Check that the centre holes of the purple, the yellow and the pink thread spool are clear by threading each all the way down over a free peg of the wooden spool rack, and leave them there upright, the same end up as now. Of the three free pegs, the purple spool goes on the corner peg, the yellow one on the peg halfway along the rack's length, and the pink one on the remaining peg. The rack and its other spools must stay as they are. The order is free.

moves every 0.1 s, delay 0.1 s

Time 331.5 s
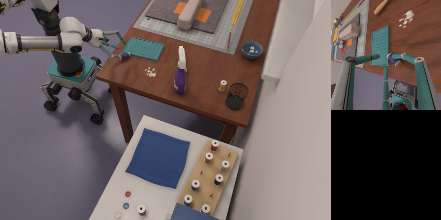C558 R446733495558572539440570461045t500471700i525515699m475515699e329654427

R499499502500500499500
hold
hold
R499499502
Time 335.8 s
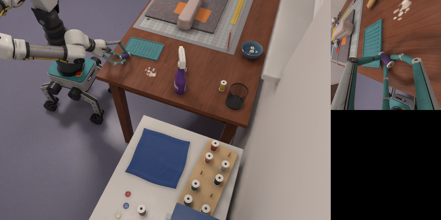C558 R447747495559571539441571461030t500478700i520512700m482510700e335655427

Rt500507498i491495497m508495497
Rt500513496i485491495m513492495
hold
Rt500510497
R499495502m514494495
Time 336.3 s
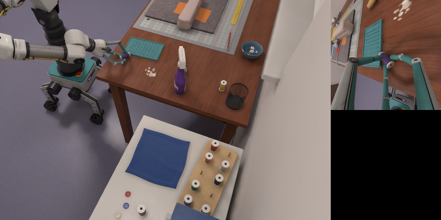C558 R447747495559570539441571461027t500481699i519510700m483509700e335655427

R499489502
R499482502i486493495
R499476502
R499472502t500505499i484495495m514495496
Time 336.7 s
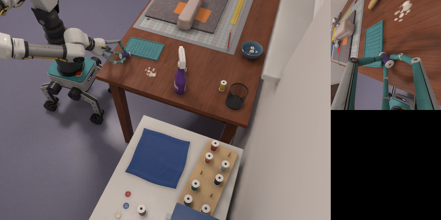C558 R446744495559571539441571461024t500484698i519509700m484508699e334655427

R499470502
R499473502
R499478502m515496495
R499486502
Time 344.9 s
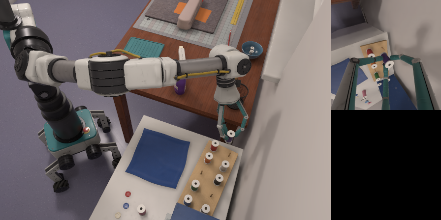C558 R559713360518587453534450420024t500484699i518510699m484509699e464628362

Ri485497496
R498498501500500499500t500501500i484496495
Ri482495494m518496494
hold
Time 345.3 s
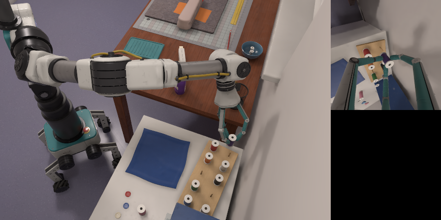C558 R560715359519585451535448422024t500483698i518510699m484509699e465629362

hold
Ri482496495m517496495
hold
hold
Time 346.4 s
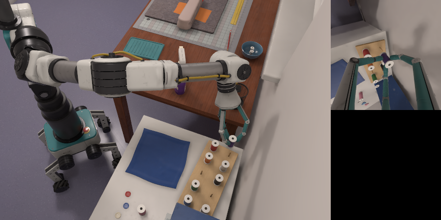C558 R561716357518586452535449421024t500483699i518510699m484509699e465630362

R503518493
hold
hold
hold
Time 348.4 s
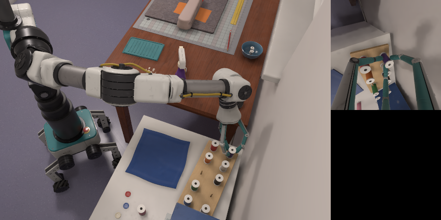C558 R563732354517588455536452420024t500483699i518510699m484509699e469638362

R498505500
R498505500
R498505500
R498505500
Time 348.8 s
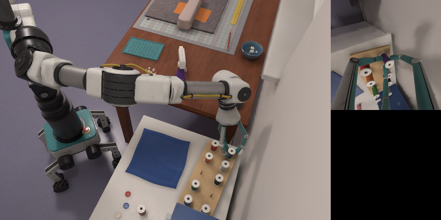C558 R563734354517588455536452420024t500483699i518510699m484509699e469639362

Rm517497495
R499498500t500504499i480494494m520496494
hold
Rt500503499i481494494m519496494
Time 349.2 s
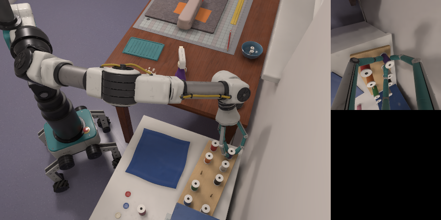C558 R563734354517587455536452420024t500484699i518511699m484509699e469640362

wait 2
Ri480495494m520496494
R498498501t500502500i488497497m512498497
Rt500501500i498499500m502500500
Rt500499500i501500500m499500500
Rt500498500i501501500m499501500
Rt500497500i501501500m499501500
Rt500497500i502501500m498502500
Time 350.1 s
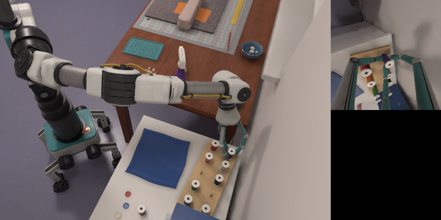C558 R563734354517588455536452420027t500483699i520511700m482509700e469639362

Rt500496500i503502500m497502500
Rt500496500
Ri500501500m498501500
Rt500497501m499501500
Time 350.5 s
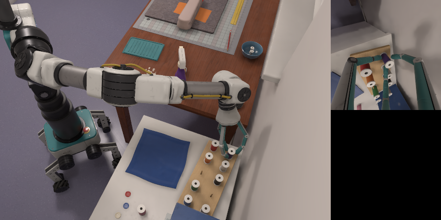C558 R563734354517588455536452420036t500477699i523513700m479512700e469639362

R498493501i499500500
R498480501
R498468503502502500500
R496462509505508499500
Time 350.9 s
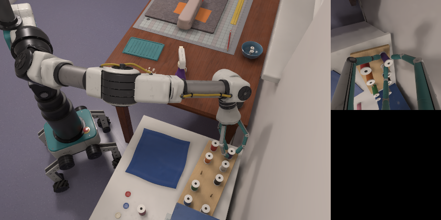C558 R563731354517588455536452420037t500475700i522513700m478512700e469639362

R494465517508514497500
R492473525510519497500
R490482531511521497500
R489489535512521497500
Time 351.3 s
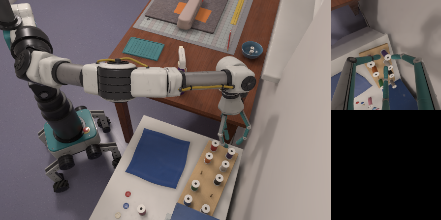C558 R561721360512591461521459411037t500475700i522513700m478512700e467635362

R488495536512521496500
R487497536512521496500
R487498535512521496500
R488498536512521497500
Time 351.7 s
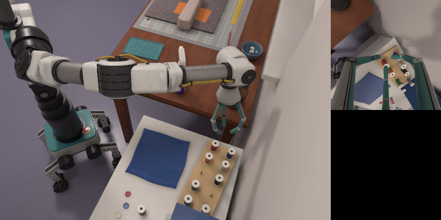C558 R557720373508595471496471404037t500475700i522513700m478512700e468633364

R488498536512521497500e500506497
R488499536512521497500
R489499536512521496500
R491499536512521496500
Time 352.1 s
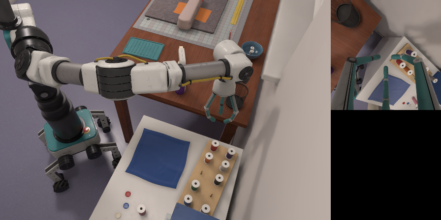C558 R554720386506598483471485405037t500475700i522513700m478512700e467633363

R494498537512520496500
R496499537513520497500
R500499537513521497500
R502500537512521497500
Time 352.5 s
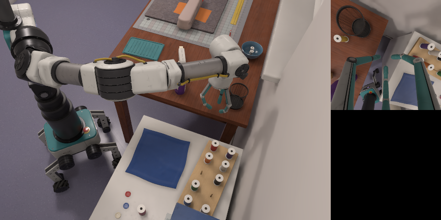C558 R553720399508600495449500414037t500475700i522513700m478512700e467633362

R505499537512521496500
R507499537512521496500
R509499535512521496500
R510499535512521496500
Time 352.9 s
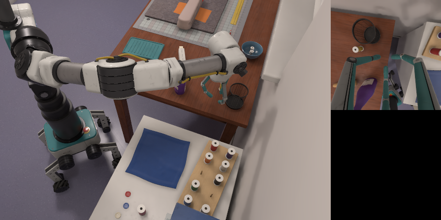C558 R555720412512599506429513430037t500475700i522513700m478512700e468634364

R511500535512520496500
R511499535513520496500
R511499535513520496500e507509506
R511500535512521496500e507509507
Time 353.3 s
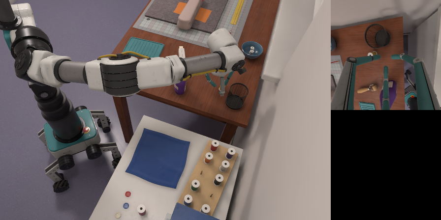C558 R560720425519597516416525452037t500475700i522513700m478512700e469634367

R511502536512521496500e506507508
R511504536512521496500
R509507532511519496500
R506512524509515497500
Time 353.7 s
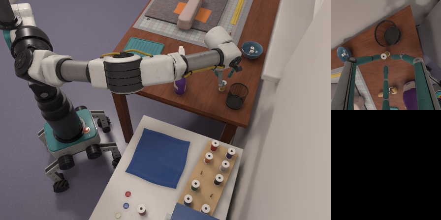C558 R565721437529593523408534478037t500475700i522513700m478512700e471635370

R503513515506509498500
R501509507503505499500
hold
hold
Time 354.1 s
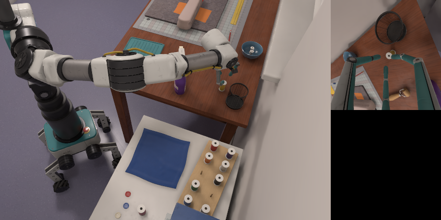C558 R568725442533591526407536491037t500475700i522513700m478512700e473636372

R498499501
hold
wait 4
R503510502t500496500i504501500m496502500
R506523504i504502500
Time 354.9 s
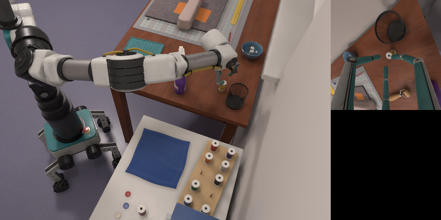C558 R567726442533591526407537491037t500475700i522513700m478512700e473636372

R506535504
R504538503
R500532501
R499523500
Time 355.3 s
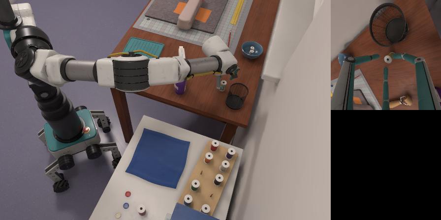C558 R570736443533591526407536491046t500471700i525515700m475514700e475641375

R498513500
hold
hold
hold
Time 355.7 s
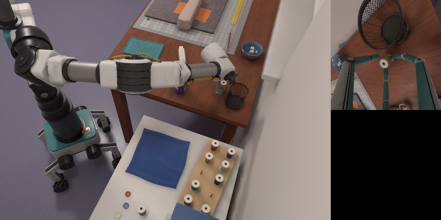C558 R570742443533591526407537491046t500471700i526515700m475514700e476644375

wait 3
Rt500506500i495497500m505497500
hold
Rt500506500m505497500
Rt500506500i495497500m505497500
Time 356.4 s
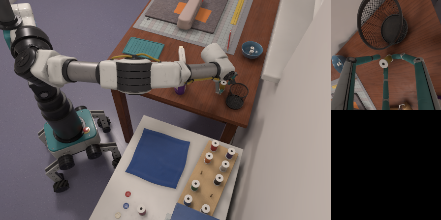C558 R570742443533591526407537491037t500476700i522513700m478512700e476644375

Rt500506500m505497500
Rt500506500i495497500m505497500
Rt500502500i499500500m501500500
Rt500506498i493496498m507496497
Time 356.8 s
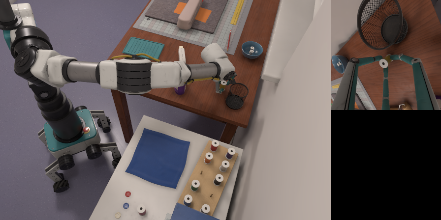C558 R570742443533591526407537491027t500482700i518511700m482510700e476644375

R499499501t500511496i486492495m514492495
Rt500514495i481489493m519489493
R499491501
R498478500m519489493
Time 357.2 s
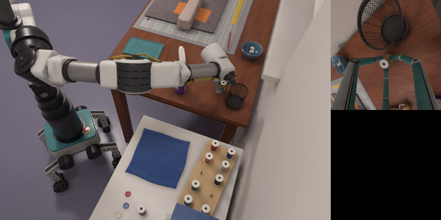C558 R570742443533591526407537491024t500484699i517510699m483510700e477644375

R493464495500502500500e492487489
R483455485500505500500i482491493e485478479
R471458472500508500500e478475467
R462468461500510501500
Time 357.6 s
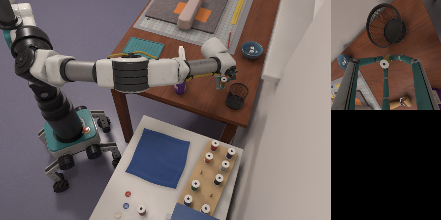C558 R568733441534591525407537493023t500484699i517509699m484510700e474639372

R456480453499511502500
R454487450499511502500
R457489447499512502500
R461489443499512502500
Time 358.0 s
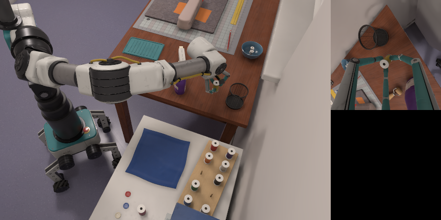C558 R555725427536591521407536504023t500484699i516509699m483510700e462631357

R469490440499512502500e464509452
R476490437499511502500
R482490434499511502500
R486490433499512502500t500511496i482492493
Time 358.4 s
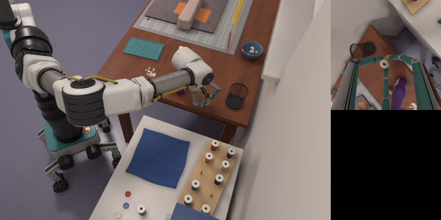C558 R544721406538591516408535517023t500484699i516509699m483510700e449631340

R488490433499512502500
R489490433499512502500
R489490433498512502500
R489490434498512502500t500511497m519491493e474523478
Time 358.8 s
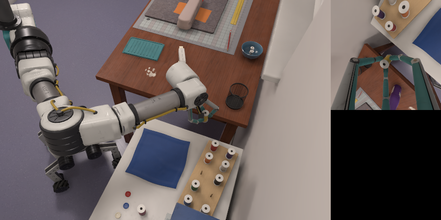C558 R540719383538592511410533529023t500484698i516510699m483509700e437641327

R489490434498512502500e474508484
R489490434498512502500e474493489
R489490432499512502500
R488492432499512502500
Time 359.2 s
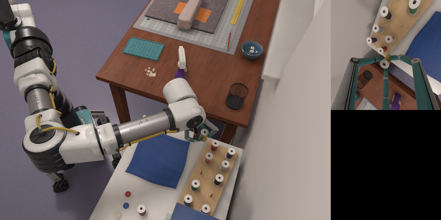C558 R537716361537593505415532541023t500484699i516510699m483510700e427645320

R490497439499510501500
R492506454499508501500
R495510472
R497509487
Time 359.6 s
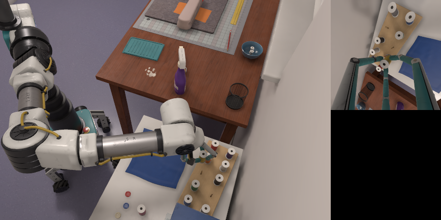C558 R533715339536593500420531551023t500484699i516510699m483510700e419640319

R498503495499501500500t500510497i481493494
hold
hold
hold
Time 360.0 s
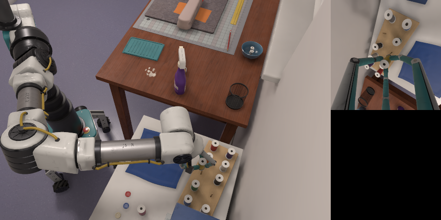C558 R533718336535594499421531553023t500484699i516510699m483510700e419640318

hold
hold
R499498501
R500498501i481492493m520491492
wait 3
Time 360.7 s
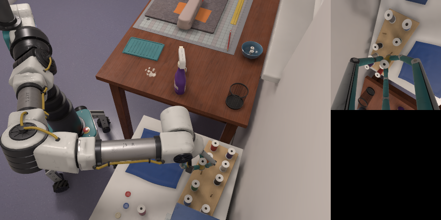C558 R533718336535594498421531553023t500484699i516510699m483510699e419640319

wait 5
R502503499
R505508498501500500500
R505513497501500501500
R503515498m521492493
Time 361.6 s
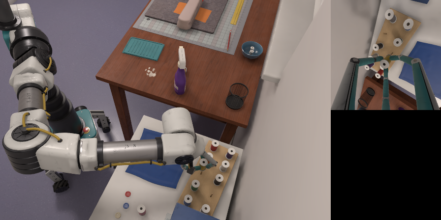C558 R534720335535594499421530553023t500484699i516510699m483510699e420641319

R500510499
R499505500
hold
hold
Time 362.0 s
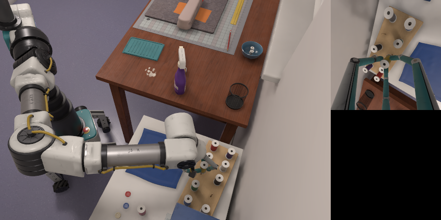C558 R535723335534594499420530553023t500485698i516510699m484510699e422644318

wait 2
R499500501t499509498
R499503501
R499505501
R498505501
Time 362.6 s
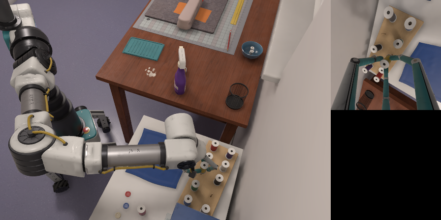C558 R535724335534594499420530553023t500485699i516510699m484510699e422644318

R498505501
R498505501
R499506500
R499506500
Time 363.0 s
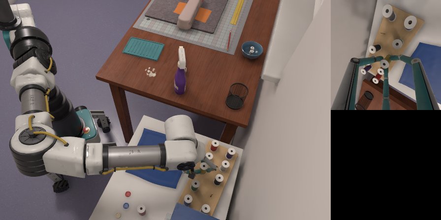C558 R535727335535594499420530553023t500485699i516510699m484510699e422644318

R499506500
R498505501
R498505501
R498505501
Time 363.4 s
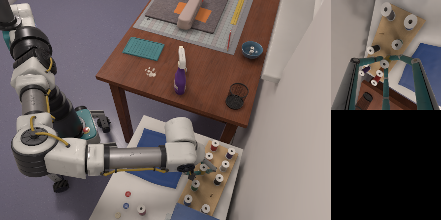C558 R535729335534594499420530553023t500485699i516510699m484510699e422645318

R499506501
R499506501
R499506501
R498505500
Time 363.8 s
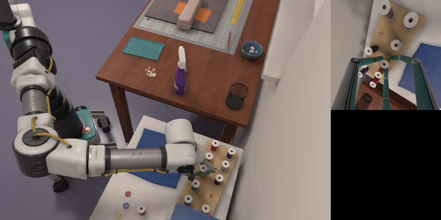C558 R535732335534594499420530553023t500485699i516510699m484510699e423646318

R498505501
R499505501
R499504501
hold
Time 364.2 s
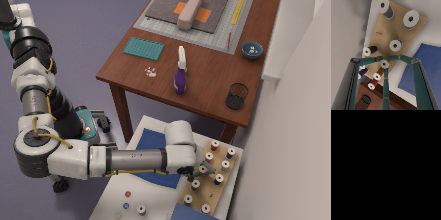C558 R535734335535594499420530553023t500485699i516510699m484510699e423646318

R499498501
R499498501
hold
Rt499508497m521491492
hold
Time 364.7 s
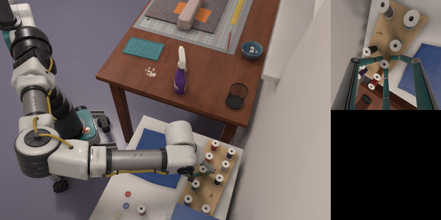C558 R535734335535594499420530553023t500484699i516510699m484510699e423647318

hold
R498499500t499507498i483494494m518493494
Rt500503500i493498498m507497498
Rt500499500i501500500m499500500
Rt500499500i501501500m499501500
Rt500498500i502501500m499501500
Rt500498500i502501500m499501500
Rt500495500i504502500m497502500
Rt500494500m496502500
Rt500495500m498501500
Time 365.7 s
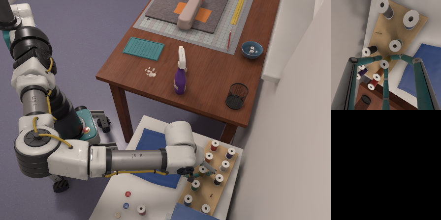C558 R535734335534594499420530553033t500479699i520512699m480512700e423647318

hold
R499497501t500499500
R499487501
R498473500
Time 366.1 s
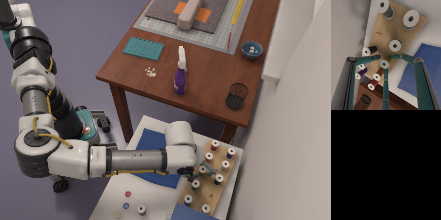C558 R535734335534594499420530553037t500475699i522513699m478513700e423647318

R495464498501506500500
R490463496503513500500
R484470493504519500500
R479477490505521499500
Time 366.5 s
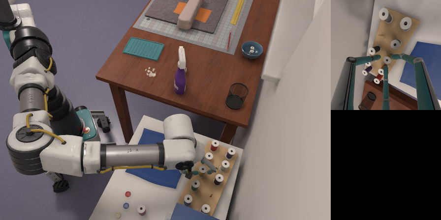C558 R533724334534594498425529560037t500475699i522513699m478513700e421642319

R475484486504523499500
R472489485505523499500
R472493484505523500500
R471495484505523500500
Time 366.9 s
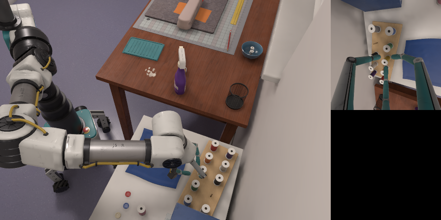C558 R525719329535594494444526579037t500475699i522513699m478513700e414633319

R471496484505523500500
R471496484505523500500
R471496484505524500500
R471497484505524500500
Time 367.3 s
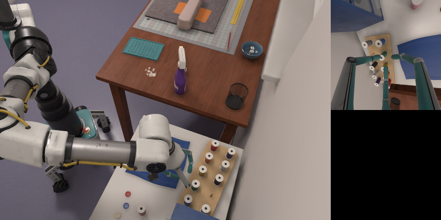C558 R516718323533594490468521592037t500475699i522513699m478513700e406626320

R472497484505523500500
R472497485505523500500e484491502
R472496484504523500500e484492503
R471496484504523500500e484491503
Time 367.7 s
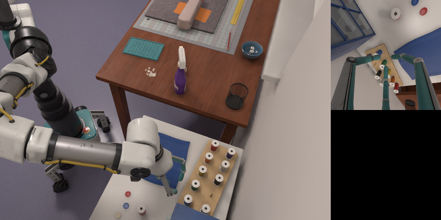C558 R506717317530595487495515599037t500475699i522513699m478513700e399621322

R471496484505523499500
R472496484505523499500
R471497484505524500500
R472497484505524500500
